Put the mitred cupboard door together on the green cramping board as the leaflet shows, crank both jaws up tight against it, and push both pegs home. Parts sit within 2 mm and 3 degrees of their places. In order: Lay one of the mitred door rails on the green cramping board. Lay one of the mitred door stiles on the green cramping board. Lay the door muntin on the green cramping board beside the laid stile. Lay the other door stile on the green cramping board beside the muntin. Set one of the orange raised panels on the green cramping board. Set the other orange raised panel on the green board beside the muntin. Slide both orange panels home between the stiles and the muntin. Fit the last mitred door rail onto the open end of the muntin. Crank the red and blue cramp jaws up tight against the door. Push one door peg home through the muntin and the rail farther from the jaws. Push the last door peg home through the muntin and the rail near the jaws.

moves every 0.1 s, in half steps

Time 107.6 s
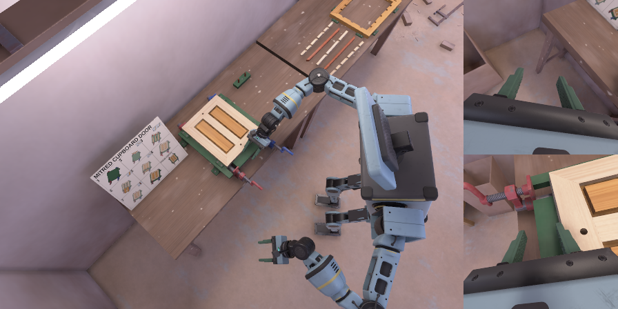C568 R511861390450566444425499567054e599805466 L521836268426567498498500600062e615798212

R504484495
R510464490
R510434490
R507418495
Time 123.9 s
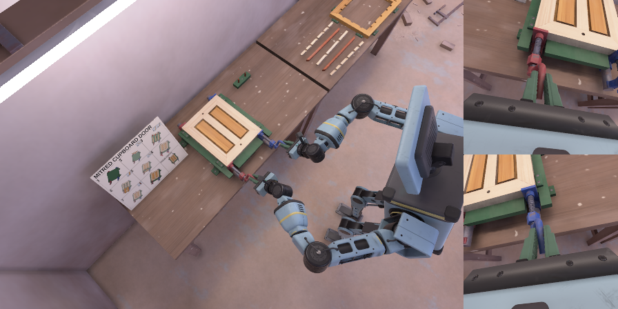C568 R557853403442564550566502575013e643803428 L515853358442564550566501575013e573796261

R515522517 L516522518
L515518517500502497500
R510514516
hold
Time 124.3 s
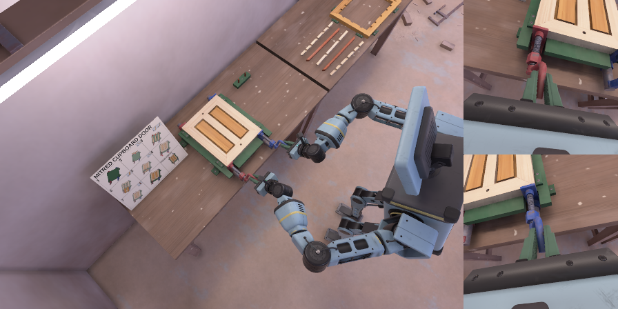C568 R557854403441564550566502575013e644804429 L516854358442564550566501575014e573796262

R508512516 L512510514501502498521
R504506511 L508504509
R501500506501502496521 L500494500
R499496507 L494488495
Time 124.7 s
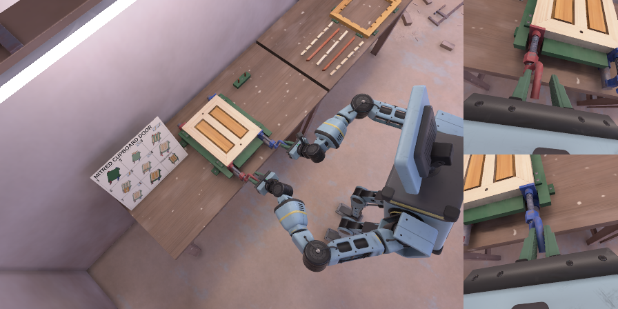C568 R557854404443565551567501574021e644804428 L516854359443564551567501574035e573796262

R499490507 L498490496
R501486498 L501488498
R502478497 L502478497
R505460494 L507458495
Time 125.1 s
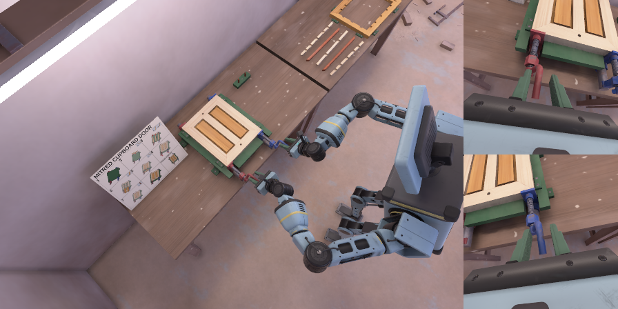C568 R557850404443565551567500575034e644802429 L516851358443564551567501574035e573795261

R509444492 L508442493e504468488
R508444493 L508444493
R507460495 L507460495498500499500
R502480497 L502480497
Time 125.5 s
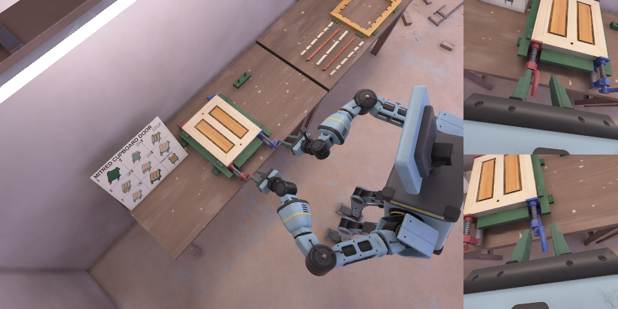C568 R559839402443565551567500575034e644797430 L518839357443564551567501575035e574789258

R498494499
hold
R500500500
B501500500
B506501500
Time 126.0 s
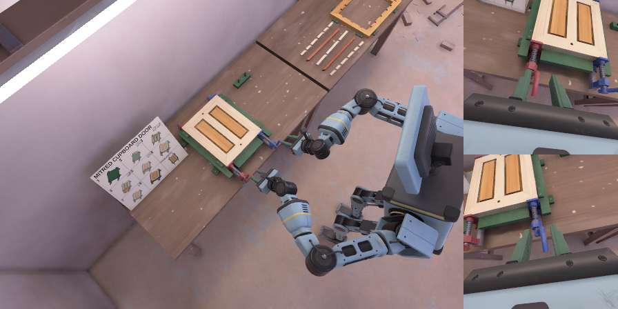C568 R559838402443565551567500575034e644796430 L518839357443564551567501575035e574789258

B514502501
R496504502500500500500 B525504501
B535506501
L495504503 B544508502
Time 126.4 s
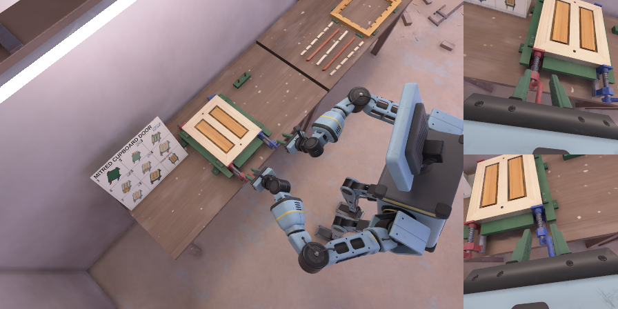C568 R550838405443564551566500575034e634796433 L509839360443564551566501575035e565789261

B552510502
B558510502
B563511502
B564511503
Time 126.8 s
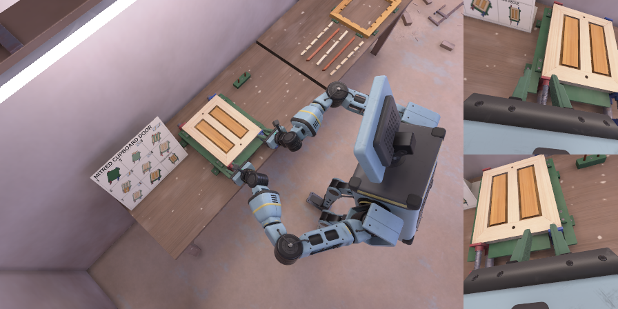C568 R529838411442564550566500575034e610796441 L488839366442564550566501575035e542789269

B565511503
B565512502
B563511502
B558510502
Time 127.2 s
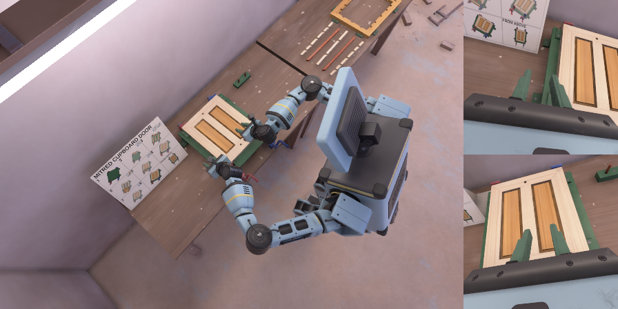C568 R497839421442565550565500576034e582796451 L457839376442565550565501576035e515788277

B552509502
B546508502
B537507502
B528505501
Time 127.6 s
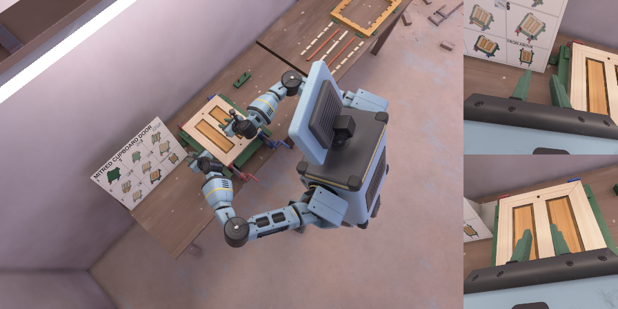C568 R478839427442565549565500576034e561796457 L439839381442565549565501576035e496788283

B518503500
B508501500
hold
hold
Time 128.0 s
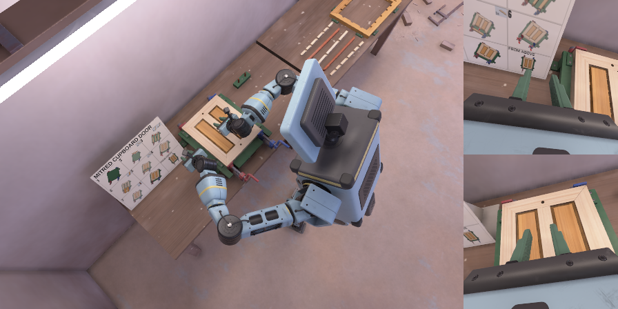C568 R472839429442565549565500576034e557796459 L432839383442565549565501576035e491789285

hold
hold
hold
hold
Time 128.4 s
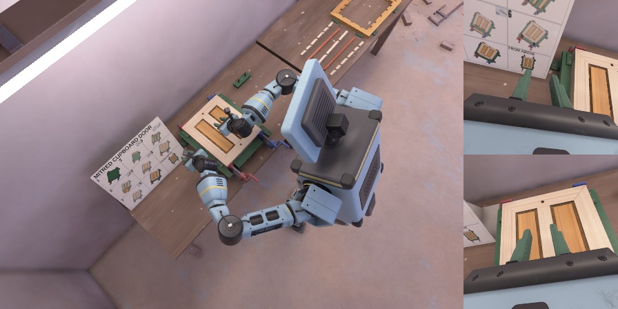C568 R473839429442565549565500576034e557796459 L433839383442565549565501576035e491789285

hold
R510500523500498500500 L507498478500496500500
R517502552500496500500 L513498452500490500500
R529502582500494500500 L522494425498484499500
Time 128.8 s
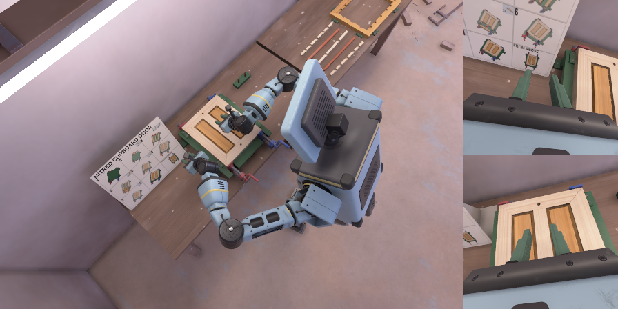C568 R474839434441564549564500577034e560796464 L434839378440565547562501578035e493789280

R538504602500492500500 L528492404500478497500
R541504615500492500500 L531492391500476497500
R543504616498492499500e583494585 L532494390498476499500e546504419
R542504618498492499500e588492578 L532494390498476499500e556504424
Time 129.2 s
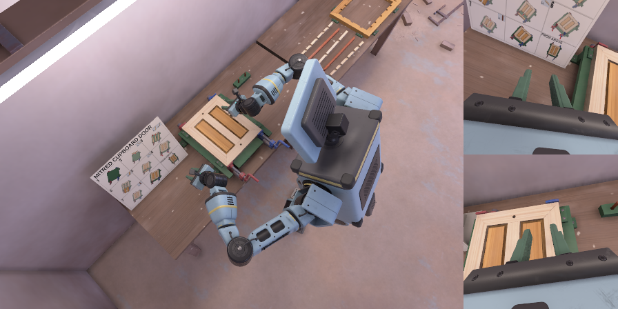C568 R483840458438565545559500581034e576796483 L441837356434566536548500588035e502790263

R542504618500490500500e593496569 L530494398500478497500
R542504618500490500500e593500559 L522496421500484497500
R542502618500492500500e589500548 L514496447498488499500
R542506618501492498500e590500541 L507502475
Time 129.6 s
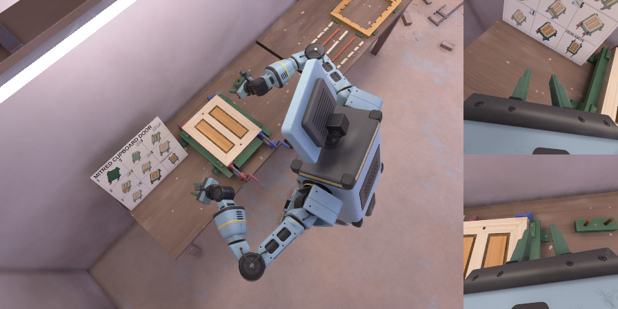C568 R492840484435565540553500585034e596795497 L446836338430567527536500593035e512792251

R540506616500492500500e586500533 L502500494
R536518606500492500500
R533534593500492500500 L500500500
R526560570500494500500
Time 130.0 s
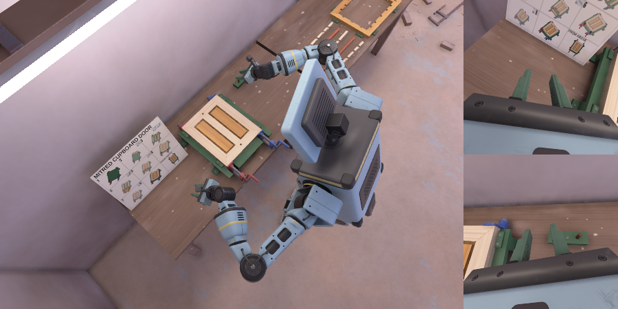C568 R500844507433565536548500588034e612797502 L446836337430567527536500593035e512793251

R517576547
R508572522e498524499
R502554507
R500528500500500500500
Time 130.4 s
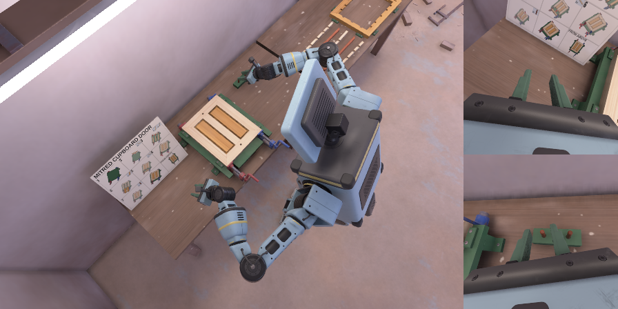C568 R502858514432565535547500588034e614803502 L446836337430567526536500593035e512793251

hold
hold
hold
hold
R490510503
